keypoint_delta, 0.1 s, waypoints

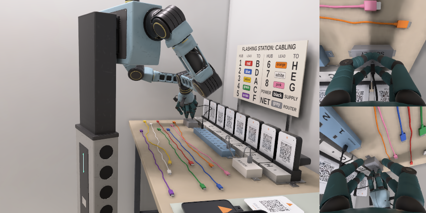R 162 287 1462, 16 87 47, -95 0 33, 39, tips 19 -27 131, 19 27 131, -19 27 131, -19 -28 131. L 192 344 1607, 13 99 5, -19 -2 98, 0, tips 19 4 128, 19 -6 129, -19 -10 130, -19 11 131. Base. Camera 407, 1 18 98, 100 -3 0

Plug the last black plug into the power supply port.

R500500500495500502504500498t500499500i500500500m500500500r500500500 L498490500500500500500500500t500495497i500510494m500516492r500484492 B500500500
